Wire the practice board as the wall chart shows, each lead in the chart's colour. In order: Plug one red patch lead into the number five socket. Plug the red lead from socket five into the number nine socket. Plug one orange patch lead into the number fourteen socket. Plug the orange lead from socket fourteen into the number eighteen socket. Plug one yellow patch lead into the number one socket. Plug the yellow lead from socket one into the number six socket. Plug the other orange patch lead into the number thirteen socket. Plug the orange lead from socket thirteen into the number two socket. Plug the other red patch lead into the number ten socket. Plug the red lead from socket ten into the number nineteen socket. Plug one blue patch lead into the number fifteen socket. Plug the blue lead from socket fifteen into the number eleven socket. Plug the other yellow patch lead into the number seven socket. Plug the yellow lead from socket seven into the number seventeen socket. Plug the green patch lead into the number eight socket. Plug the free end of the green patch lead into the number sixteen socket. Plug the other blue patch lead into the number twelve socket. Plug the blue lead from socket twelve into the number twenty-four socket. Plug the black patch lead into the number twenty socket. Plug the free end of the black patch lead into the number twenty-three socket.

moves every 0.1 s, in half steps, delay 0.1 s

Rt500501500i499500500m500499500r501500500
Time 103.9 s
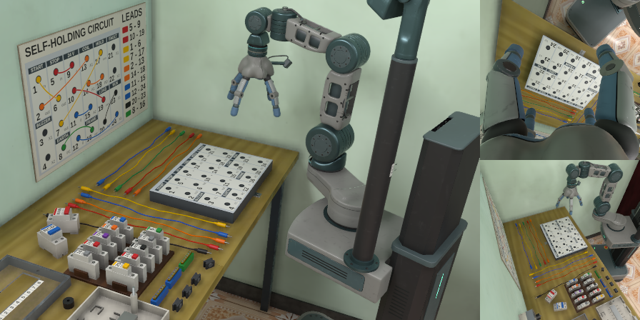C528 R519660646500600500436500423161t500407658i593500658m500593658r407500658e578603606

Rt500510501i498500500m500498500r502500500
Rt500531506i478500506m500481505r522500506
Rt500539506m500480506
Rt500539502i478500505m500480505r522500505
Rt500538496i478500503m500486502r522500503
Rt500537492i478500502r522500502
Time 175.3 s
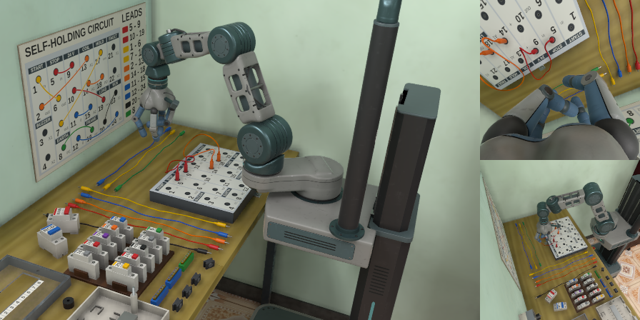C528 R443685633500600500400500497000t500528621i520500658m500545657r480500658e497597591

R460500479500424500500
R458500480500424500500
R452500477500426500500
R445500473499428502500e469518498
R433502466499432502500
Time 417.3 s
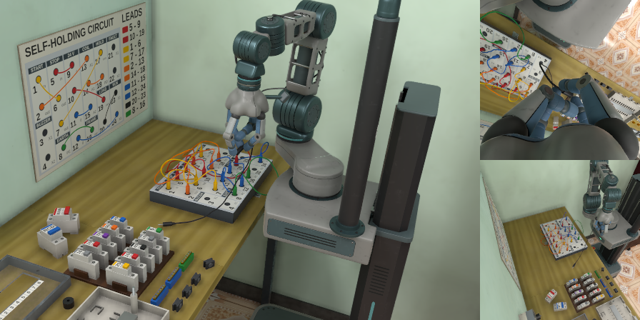C528 R512658575499600500429499430000t500528621i510500656m500544657r490500656e561587628

R521502630501576498500
R522500628501576498500
R522500628502574499500
R520504627502574499500
R519514623502576501500e554496446
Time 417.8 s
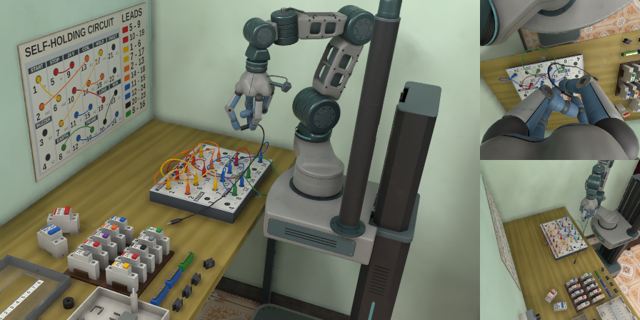C528 R517658609500600499400500491000t500528621i510500656m500544657r490500656e588589625

R520536611502576501500
R517560600502576501500
R512584588502574499500
R512598580502574499500
R512600571504572501500
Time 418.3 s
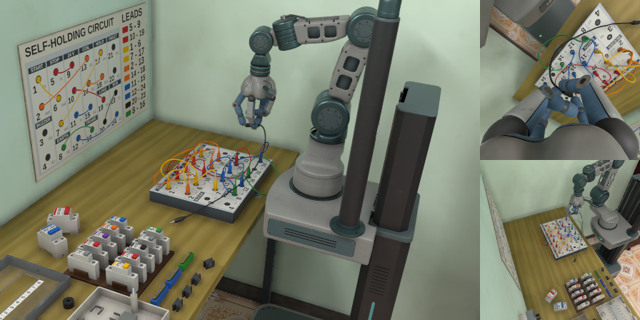C528 R522675634501600499418501557000t500528621i510500656m500544657r490500656e587587616

R510592565504566501500
R508570550502548501500
R506546533501532502500
R502524515501516502500
hold
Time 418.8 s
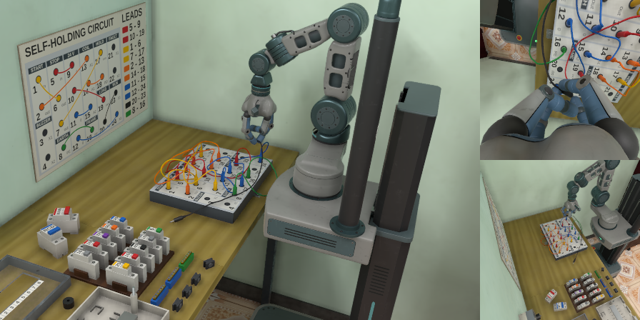C528 R524691646500600499446501584000t500528621i510500656m500544657r490500656e577586619

R498500501
hold
hold
hold
hold
R503500497486500490500
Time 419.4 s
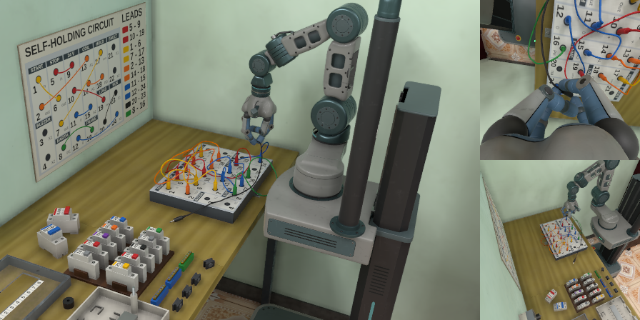C528 R524691646500600500446500584000t500528621i510500656m500544657r490500656e577586619

R504500493470500480500
R505502489456500472500e426516561
R507504487447500467500
R514508487445500465500
R509516488449500468500
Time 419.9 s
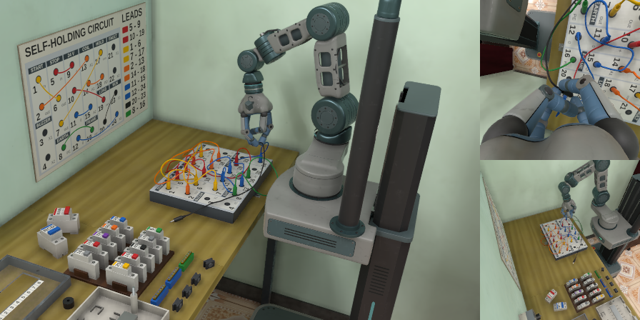C528 R526691642521592467450540577000t500528621i510500656m500544657r490500656e558591635

R507538489466500479500
R506558491484500490500
R504560493495500497500
R501550496
R500538500
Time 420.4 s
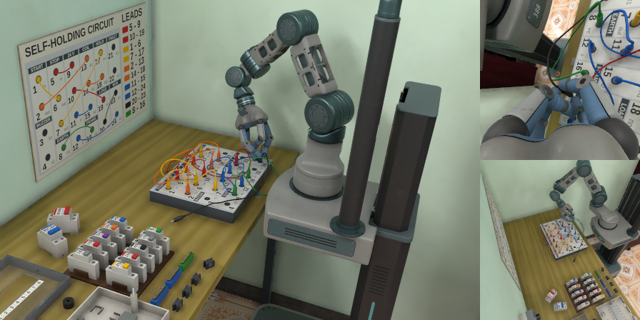C528 R528703639533578448458562566000t500528621i510500656m500544657r490500656e545599647

R500526500
R498516501
R497510503
R497504505
R494504509
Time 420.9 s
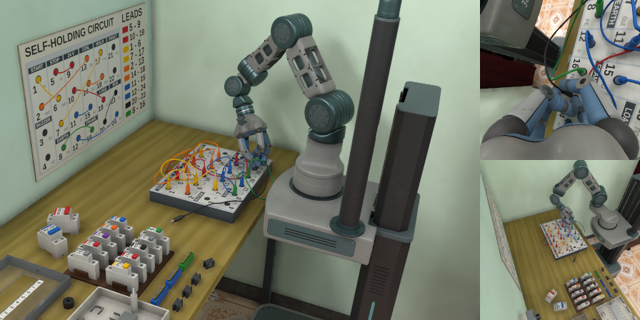C528 R528708640533579448457562566000t500528621i510500656m500544657r490500656e543601649

R494504509m500494500
R494502507m500493500
R494500509497500497500
R493498511493500496500m500494500
R490498514487500493500
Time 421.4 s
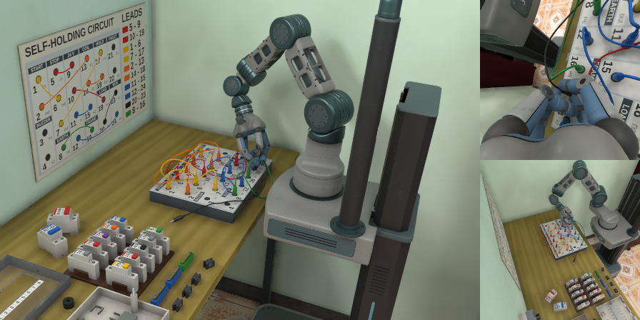C528 R526708642534577447458563565000t500528621i510500656m500540658r490500656e541603651

R490498516486500490500m500497500
R488500515487500493500
R490500514m500505500
R493500513504500501500m500505500
R493502511513500507500
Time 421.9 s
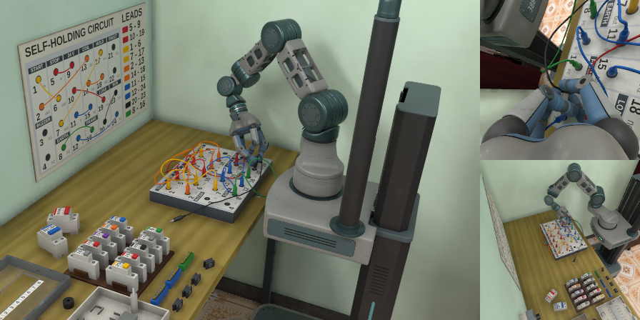C528 R524707645538570440462571559000t500528621i510500656m500538658r490500656e536607656

R497502505524500517500e544470460
R501500498536500522500
R504500493536500522500
R502506494530500518500
R501512498518500511500
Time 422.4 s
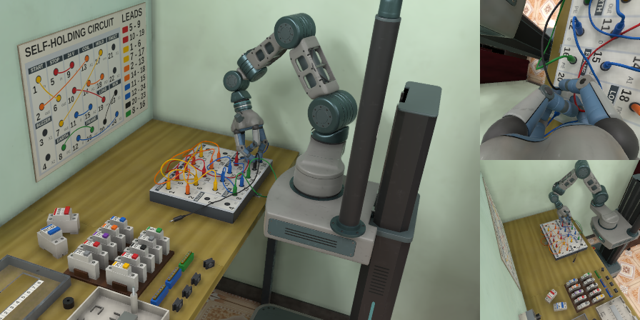C528 R524708646526588460452548574000t500528621i510500656m500541658r490500656e548598643

R502516499
R502516499
R500518500
hold
hold
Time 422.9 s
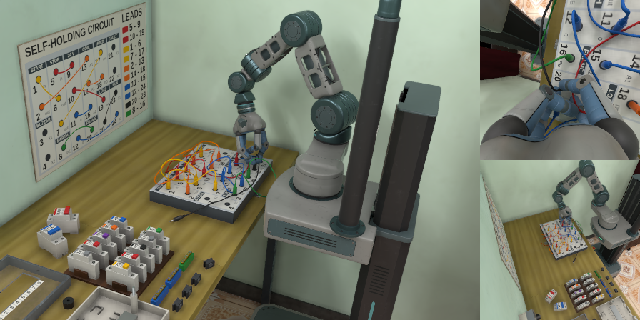C528 R524710646523591465451542576000t500528621i510500656m500541658r490500656e549597642

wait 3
R499502502
R499496502
R499496502
hold
hold
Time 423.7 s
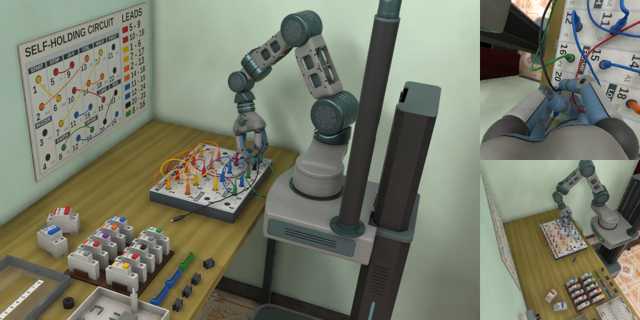C528 R524709646523591465451542576000t500528621i510500656m500541658r490500656e549597642

hold
Ri508500500m500504500r492500500
hold
Ri508500500r492500500
Ri508500500r492500500
Ri505500501r495500501
Ri502500501r497500501
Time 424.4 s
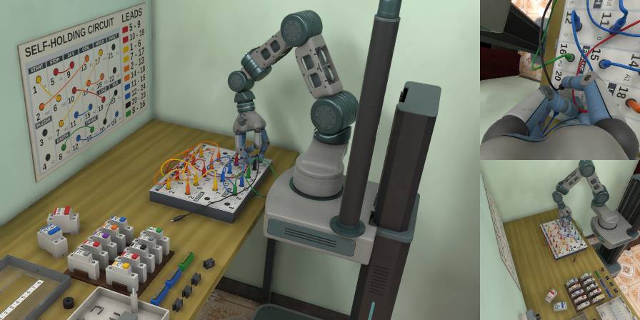C528 R524709646523591465451542576000t500528621i519500656m500545658r481500656e549597642

R500500500
Rr500500501
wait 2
R501482498505500505500
R501460498512500509500
R500430492523496514500
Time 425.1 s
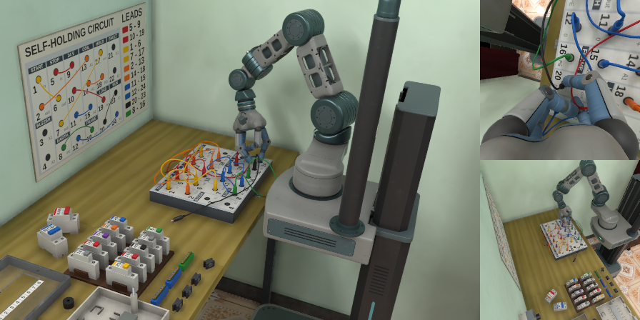C528 R524705646520593468450537578000t500528621i520500657m500545658r479500657e553594638

R492408483530490520500
R478410465533480523500
R461428446531468525500
R439458426522460520500
R426482414513456514500
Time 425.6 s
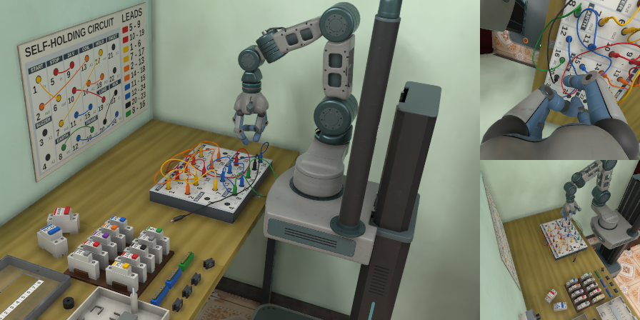C528 R515686636503600497429505570000t500528621i520500657m500545658r479500657e573586620

R417496408506454508500
R416500405501452502500
R416500405500452500500
R416500405500454500500
R416500405499454502500
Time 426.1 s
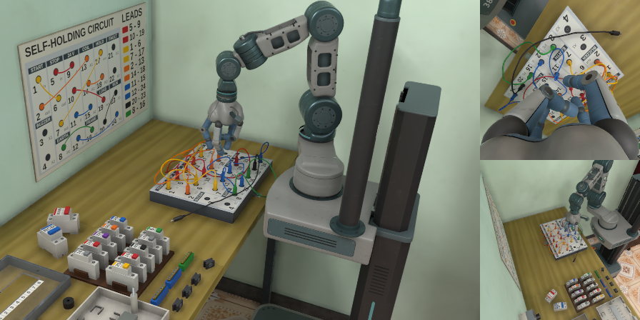C528 R493685611501600501406500534000t500528621i520500657m500545658r479500657e556586619

R416502405498454501500e412516473
R416504405498454501500
R421512409499454502500
R425532418499454502500
R434554429500454500500
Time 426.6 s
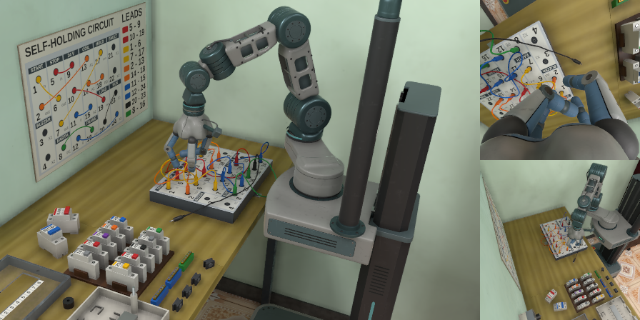C528 R471688586500600500400500491000t500528621i520500657m500545658r480500657e531591610

R449572443499460502500
R461582459499468502500
R477570477499478502500
R488550491498488501500
R496524499
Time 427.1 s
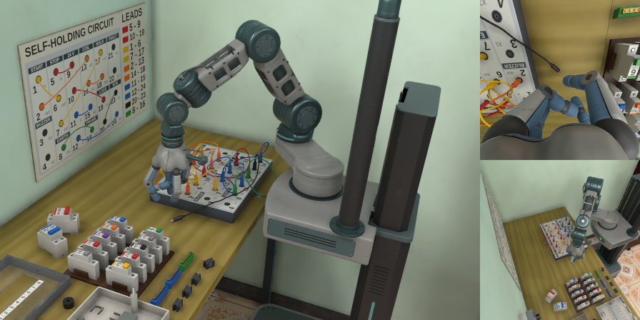C528 R462706576501600500406501465000t500528621i520500657m500545658r480500657e515598601

hold
hold
R502500501
hold
hold
hold
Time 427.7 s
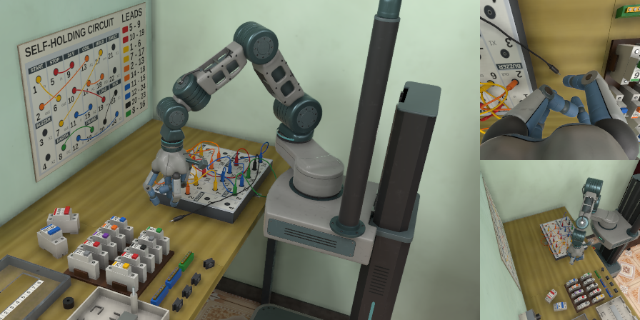C528 R462707576500600500406500466000t500528621i520500657m500545658r480500657e514599601

R513508506507504498500
R528520510514510495500
R541532509519514493500e500512475
R543538511519516491500
R530540510514510493500
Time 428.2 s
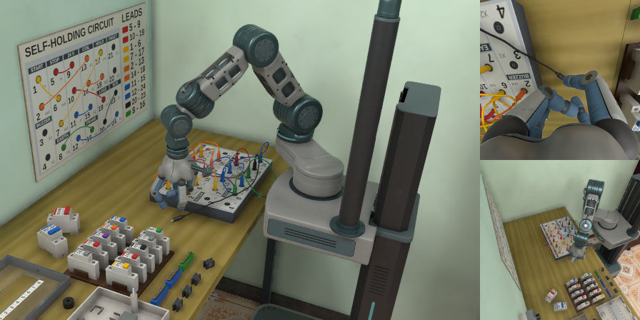C528 R470713579506599511404508475000t500528621i520500657m500545658r480500657e514601597

R515540504507504498500
R506536500502502499500
R502530501
R498524499
R498516499
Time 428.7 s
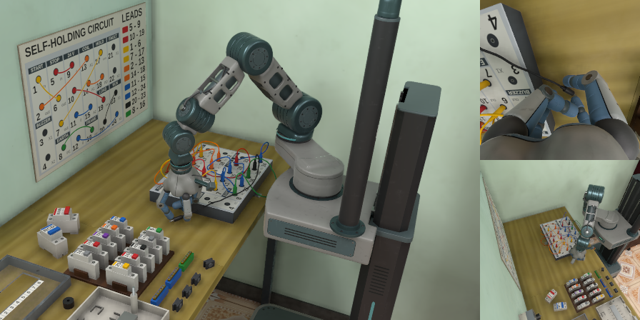C528 R472722579508599514403511477000t500528621i520500657m500545658r480500657e510605594

R500510500
R500508500
Rm500500499
hold
R502502501
Rm500501501
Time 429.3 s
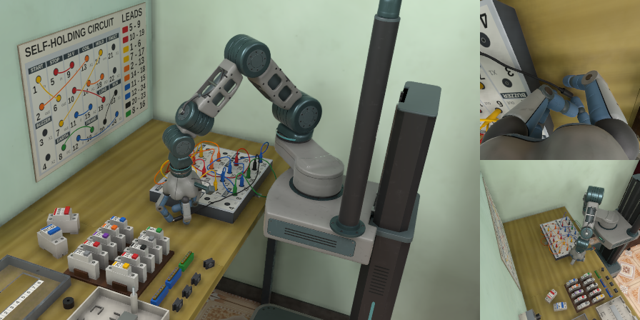C528 R472723579507599514403510477000t500528621i520500657m500545657r480500657e509605593

Ri492500500r508500500
Ri488500497m500494501r512500497
Ri487500496m500491501r513500496
Ri486500495m500490501r514500495
Ri486500494m500489501r514500494
Ri486500493m500488499
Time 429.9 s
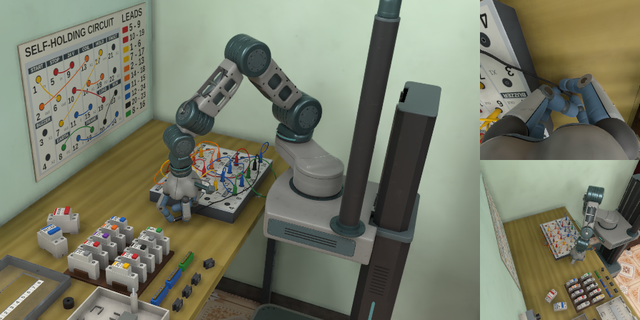C528 R471723579506599514403510477000t500528621i511500656m500542659r489500656e509605593

Rm500488497r514500493
Ri486500492m500490496
Rm500493496
Rm500495497
hold
